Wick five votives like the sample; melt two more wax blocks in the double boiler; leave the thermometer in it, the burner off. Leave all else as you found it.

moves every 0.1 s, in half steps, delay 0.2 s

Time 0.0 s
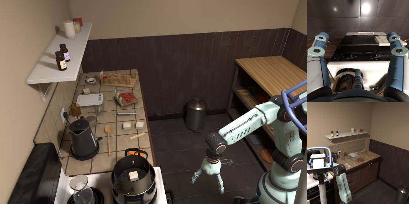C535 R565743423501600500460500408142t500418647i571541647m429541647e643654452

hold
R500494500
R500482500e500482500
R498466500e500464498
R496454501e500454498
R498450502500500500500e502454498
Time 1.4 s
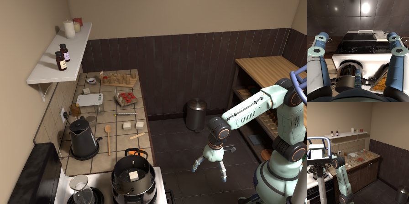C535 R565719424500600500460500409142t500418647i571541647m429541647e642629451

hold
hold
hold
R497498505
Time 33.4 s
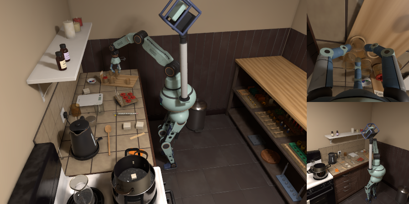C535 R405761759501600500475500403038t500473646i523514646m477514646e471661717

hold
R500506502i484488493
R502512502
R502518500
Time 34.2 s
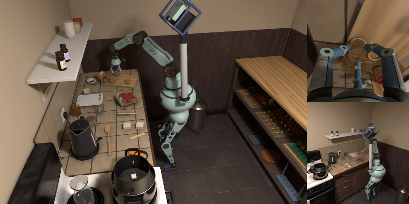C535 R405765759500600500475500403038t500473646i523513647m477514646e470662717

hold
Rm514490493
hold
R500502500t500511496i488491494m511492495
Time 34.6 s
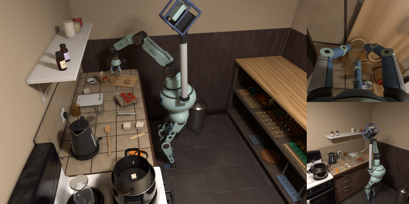C535 R405766759500600500474500403038t500473646i523513647m477514646e470663717

Rt500504499i496497499m504498499
Rt500499500i501501500m499501500
Rt500497500i503502500m498502500
Rt500495500i504502500m496502500
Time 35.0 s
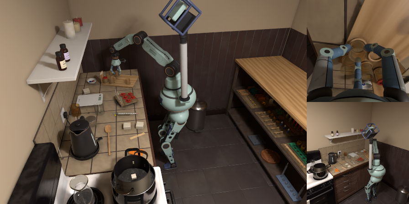C535 R405766759500600500474500403040t500472647i524514647m476514646e470663717

Rt500492500i508504500m493504500
Rt500494500i506503500m494503500
Rt500497500i503502500
R500496500m499500500
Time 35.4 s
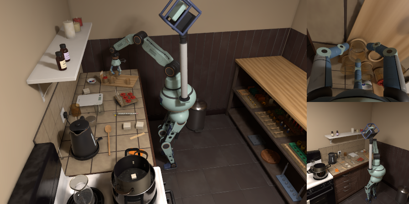C535 R405766759500600500474500403055t500464647i531518647m470518646e470663717

R500478500
R503460496
R514456481
R529460461
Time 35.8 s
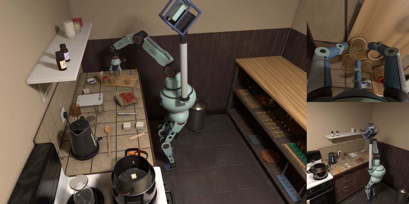C535 R405761759500600500474500403056t500464647i531518647m469518646e471661716

R545474440
R557490424
R560498419
R560500419
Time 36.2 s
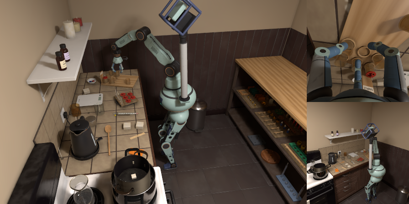C535 R415756747499600501474500403056t500464647i531518647m469518646e479648708

R560500419
R562500421
R554502429
R543504442
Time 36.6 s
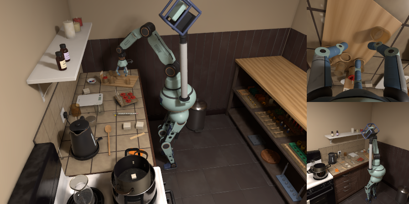C535 R428756729499600501474501403056t500464647i531518647m469518646e489638698

R529508459
R517512475
R508510489
hold
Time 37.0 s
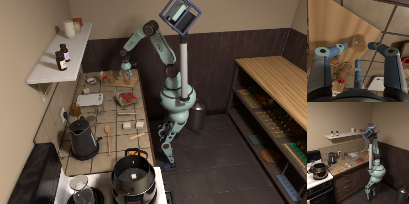C535 R435757719499600501474501403056t500464647i531518647m469518646e493635693

R500500500
hold
R500502500
R500518502
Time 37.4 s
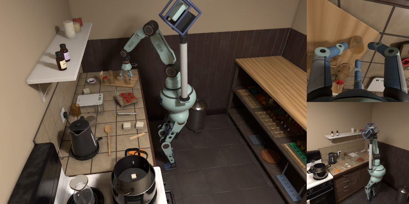C535 R436758719500600500474500403056t500464647i531518647m469518646e493635693

R501534506
R501536506
R500528502
R500514500
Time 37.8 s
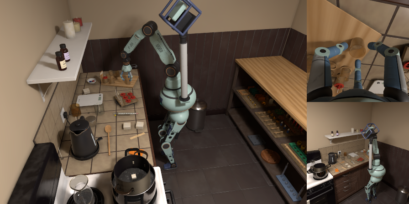C535 R436764720500600500474500403056t500464647i531518647m469518646e490637695

hold
R500500500
hold
hold
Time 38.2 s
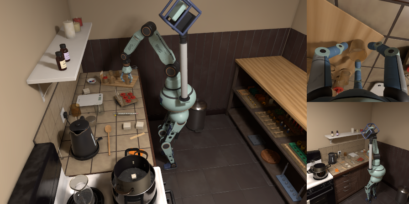C535 R436765720500600500474500403056t500464647i531518647m469518646e489638696

Rt500506500i495497500m504498500
hold
Rt500506500i495497500m504498500
Rt500506500i495497500m504498500
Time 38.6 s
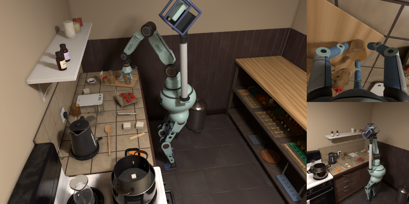C535 R436765720500600500474500403049t500468647i528516647m472517646e489638696

Rt500506500i495497500m504498500
Rt500501500i495497500m504498501
Ri500499499m504498500
Rt500505498i495497498m503498499
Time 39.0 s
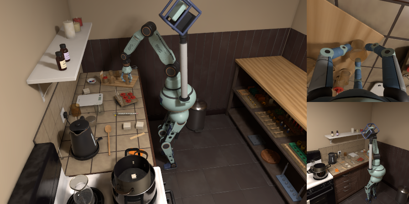C535 R436765720500600500474500403041t500472647i525515648m475515647e489638696

Rt500511496i489493495m508495496
Rt500513496i486492494m511494495
R500498500
R500486500i487491495
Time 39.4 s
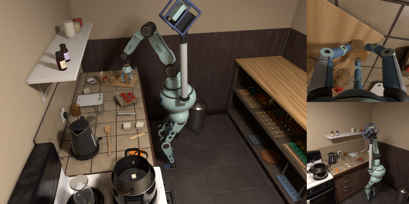C535 R436765720500600500474500403038t500474647i524515647m477514646e489638696

R495476503t500510497m511493496
R476478515500494500500
R455484529500488500500t500511496i486490494m512493495
R434492541500480500500t500512495i485490493m513492494
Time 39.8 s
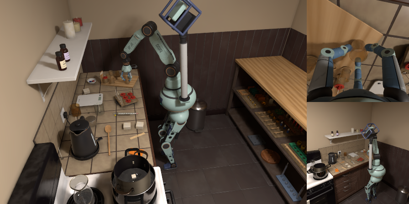C535 R434761721500600500476500403038t500474647i524515647m476514646e489637695

R420498549500476500500t500514494i483489492m515492493
R415500554500474500500i482488492m516491493
R415500554500472500500
R425500548500472500500
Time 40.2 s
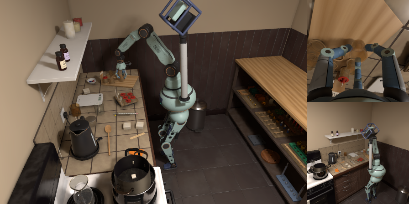C535 R417761731500600500493500400038t500474647i524515647m477514646e480645701

R438500540502474502500
R455500529502480502500
R470500518500486500500
R484500509500492500500
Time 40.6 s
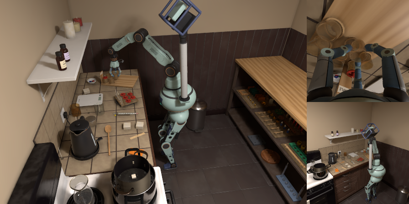C535 R403761740500600500512500401038t500474647i524515647m477514646e471656707

R495500503
R500498500502500502500
hold
hold
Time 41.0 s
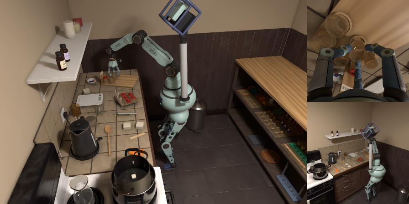C535 R401761742500600500516500401038t500474647i524515647m477514646e470657708

R502506502
R501512504
R502516502
R500518500
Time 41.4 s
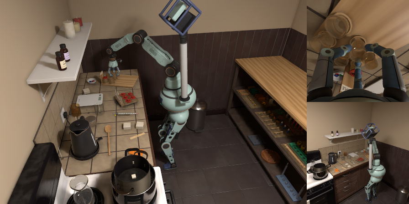C535 R401762742500600500516500401038t500474647i524515647m477514646e470658708

R500516500
R500510500
R500504500i483487492m516492493
Rt500510497i488490495m512495496
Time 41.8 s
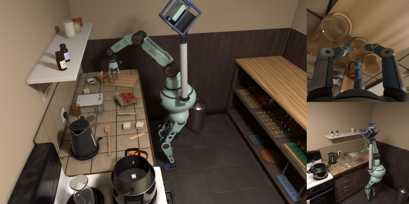C535 R401765742500600500516500401038t500474647i524515647m477514646e469659708

hold
Rm511494495
Rt500508497i490493496m508496497
Rt500503499i496498499m503498499
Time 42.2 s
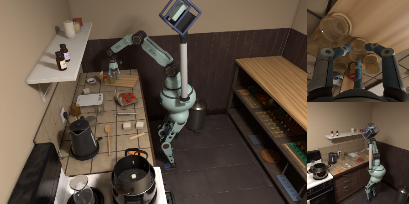C535 R401765742500600500516500401038t500474647i525514647m477514646e469659708

Rt500499500i501501500m499501500
Rt500497500i502502500m497502500
Rt500495500i504502500m496502500
Rt500491499i507504499m492504500
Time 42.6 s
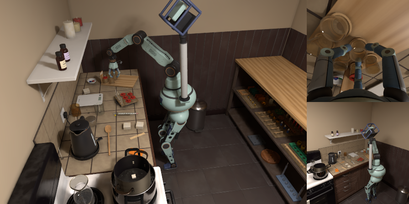C535 R401765742500600500516500401042t500472647i526515647m476515646e469659708

Rt500493499i505502499m495502500
Ri502501499
R500498500t500499500m499500500
R500480500
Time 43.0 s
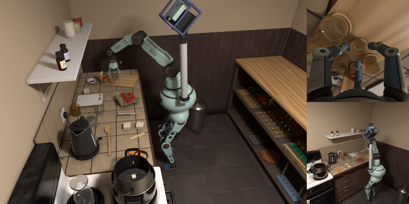C535 R401765742500600500516500401056t500464646i531518646m470518646e469659708

R502460500
R502448500
R500446500
R500466500
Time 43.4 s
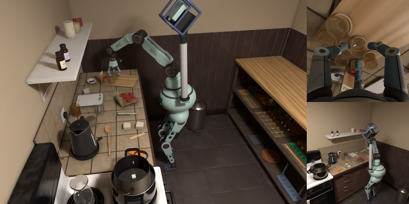C535 R401758742500600500516500401056t500463646i531518646m469518646e471656707

hold
hold
hold
R501490494t500505500i495498500m505497500
R501480486t500511500i490494500m510494500
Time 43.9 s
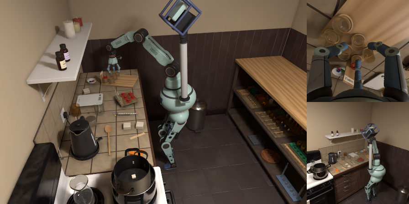C535 R401753742500600500516500401056t500463646i531518646m469518646e472654707

R505476468t500511500i490494500m510494500
R507480448t500512500i490494500m510494500
R508486430t500501500i499499500m501499500
R512492415t500505498i493496497m507496497
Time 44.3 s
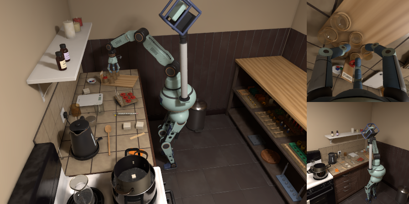C535 R402749737500600500516500401035t500474646i522513646m478513647e475650703

R513496407t500505500i496498500m504497500
R514500405t500504501i497499501m503498501
R512500404t500503501i498499501m501499501
R512500404t500504499i495497498m505497498
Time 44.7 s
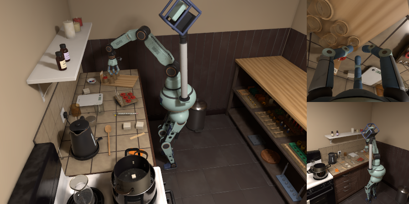C535 R405748718500600501516501401022t500481646i516509646m484509646e479644693

R512500404498500500500t500501500i500499500m501500500
R514500405i500500501
R514500405
R514500405
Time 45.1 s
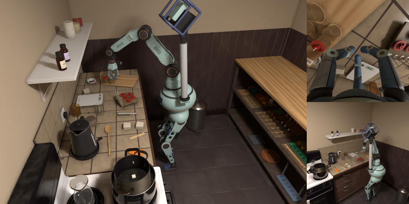C535 R408748697500600500516501401017t500483646i514508646m486508646e482640684

R514500403
R513500407
R511500419
R510502435
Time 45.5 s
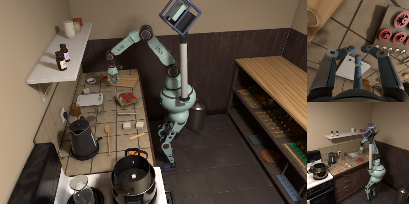C535 R411748676500600501516501401018t500483647i515509647m485509646e485639676

R506508452
R502512470
R501510486
hold
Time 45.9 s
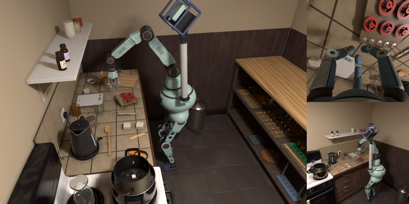C535 R413749663500600501516501401018t500483647i515509647m485509646e485639672

hold
hold
hold
hold
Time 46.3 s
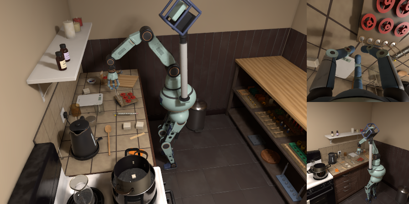C535 R413750661500600500516500401018t500483647i515509647m485509646e484639672

R514494491
R524494483
R519514488
R505536495
R500530500
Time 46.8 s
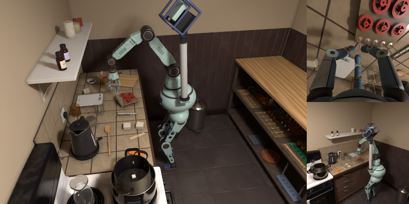C535 R416750659500600500516500401018t500483647i515509647m485509646e486638671

hold
R500500500
hold
Rt500503500i497498500m502498500
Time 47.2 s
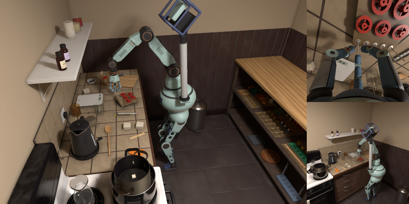C535 R416754659500600500516500401018t500483647i515509647m485509646e485639671

hold
Rt500503500m502498500
Rt500503500i497499500m503499500
Rt500503500i497499500m503499500
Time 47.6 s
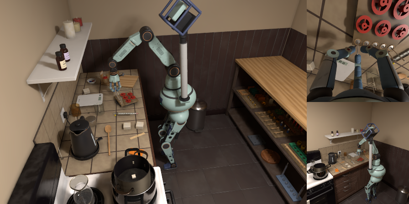C535 R416754659500600500516500401014t500485647i513507647m487507647e485639671

Rt500503500i497498500m503499500
Rt500503500m503498500
Rt500504500i497498500
Rm502498500
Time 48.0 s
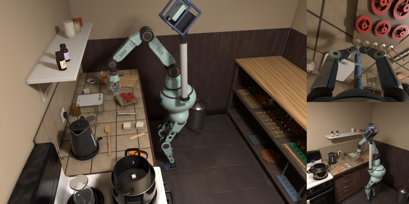C535 R416754659500600500516500401007t500489647i510506647m490506647e485639671

Rm502499500
hold
Rm502499499
Rt500501499m503498499
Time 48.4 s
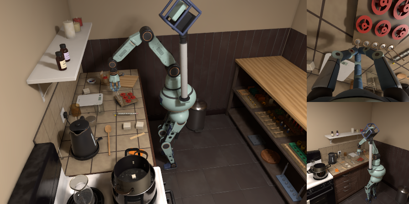C535 R416754659500600500516500401002t500492647i508504647m492505647e485639671

R500498500m504498499
R500488500i499499499
R500474502m503498498
R498458512
R494448529i498500499m501498499
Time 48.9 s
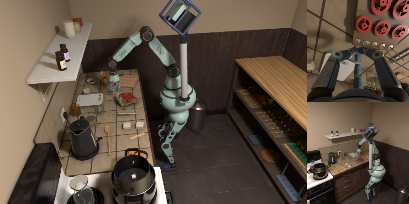C535 R416753659500600500516500401001t500492646i508504647m494504647e486638671

R486454558t500502500
R478466583i497500498m500499499
R474480597
R473490601
